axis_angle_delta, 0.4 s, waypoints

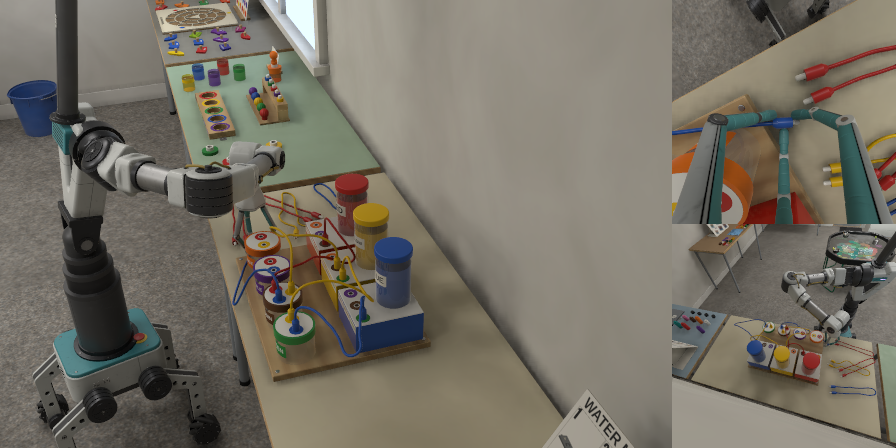R 410 -291 14, 0 1 -100, 94 34 0, 26, tips 0 -19 199, 16 10 198, -17 10 198. Base. Camera -269 -1954 1224, 42 73 -54, 86 -51 -3

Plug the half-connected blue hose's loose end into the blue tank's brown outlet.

position: 0.0 0.0 -0.1; rotation: -0.09 -0.99 -0.14 0.1; gripper: 2.5; thumb: 0.0 0.2 0.1; index: -0.1 -0.1 0.1; middle: 0.1 -0.1 0.2
base: 0.0 0.0 0.0
